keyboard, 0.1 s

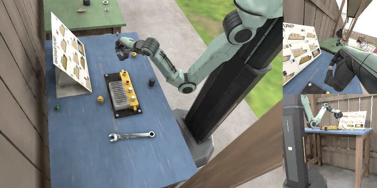R -45 803 863, -42 91 5, -36 -22 91, 4, tips 22 40 128, 24 72 130, 8 54 76, -14 51 68. Base. Camera 1817, 9 80 60, 99 -11 0

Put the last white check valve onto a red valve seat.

> d10 f11 s18 k2 q2 x4
